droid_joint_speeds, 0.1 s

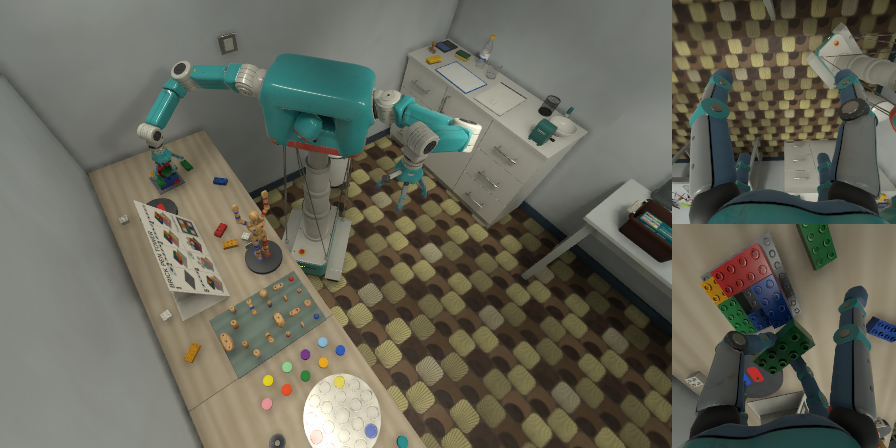R joints -27 75 7 90 79 -71 -81, 223 -655 118, -1 1 -100, 33 94 1, 25, tips 0 -20 122, 81 0 120, 0 18 123, -80 0 119. L joints 87 75 -51 95 -73 115 -46, 431 352 517, 0 0 -100, -1 -100 0, 126, tips 0 73 123, 73 0 123, 0 -73 123, -73 0 123. Torso joints 565. Base. Camera 1119 218 1321, -54 -4 -84, -19 98 7

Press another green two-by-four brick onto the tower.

[0.58, -0.17, -0.26, -0.77, -0.06, -0.05, 0.39, 0.92, 0.000, 0.000, 0.000, 0.000, 0.000, 0.000, 0.000, 0.000, 0.000, 0.016, 0.000, 0.008, -0.01, 0.01, 0.00, 0.01, 0.00, 0.00, -0.01, 0.00, 0.000, 0.000, 0.000, 0.000, 0.000, 0.000, 0.000, 0.000, 0.000, 0.000, 0.000, 0.000, 0.000, 0.000, 0.000, 0.00]
